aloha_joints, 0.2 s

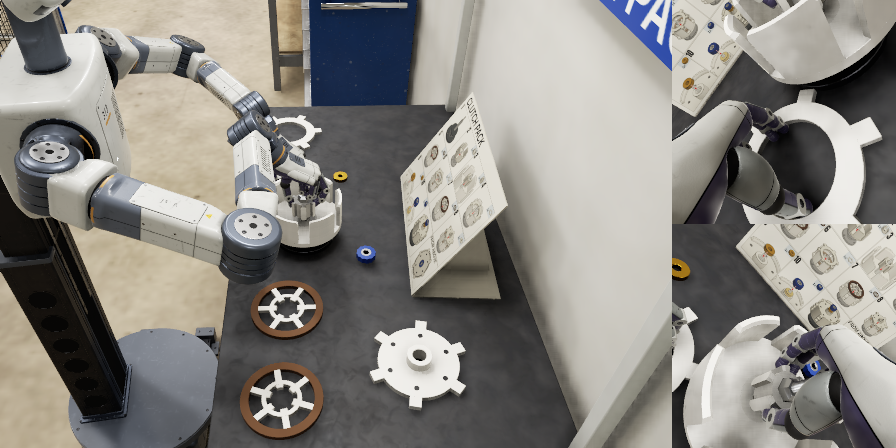R joints 76 26 -88 116 -141 94 -94, 502 -31 106, 1 -6 -100, 100 1 1, 40, tips 15 19 124, 23 75 125, 6 72 124, -10 43 57, -21 41 52. L joints 48 53 -71 119 44 -54 30, 479 134 15, 1 -1 -100, -79 62 -1, 77, tips 14 -2 126, 23 -94 127, 6 -93 126, -10 -40 66, -21 -39 60. Torso joints 730. Base. Camera 397 -1022 939, 13 73 -67, 99 -17 1
[0.843, 0.925, -1.235, 2.070, 0.774, -0.947, 0.515, 0.80, 0.014, -0.002, 0.126, 0.023, -0.094, 0.127, 0.006, -0.093, 0.126, -0.010, -0.040, 0.066, -0.021, -0.039, 0.060, 1.323, 0.450, -1.530, 2.026, -2.456, 1.641, -1.636, 0.42, 0.015, 0.019, 0.124, 0.023, 0.075, 0.125, 0.006, 0.072, 0.124, -0.010, 0.043, 0.057, -0.021, 0.041, 0.052, 0.730, 0.000, 0.000, 0.000]

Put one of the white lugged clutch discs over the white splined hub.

[0.841, 0.928, -1.236, 2.071, 0.773, -0.946, 0.516, 1.00, 0.015, 0.012, 0.123, 0.024, -0.104, 0.125, 0.006, -0.106, 0.124, -0.010, -0.040, 0.066, -0.021, -0.039, 0.060, 1.302, 0.451, -1.552, 2.014, -2.487, 1.618, -1.627, 0.26, 0.016, 0.027, 0.123, 0.022, 0.070, 0.124, 0.006, 0.070, 0.124, -0.010, 0.043, 0.057, -0.021, 0.042, 0.052, 0.729, 0.000, 0.000, 0.000]
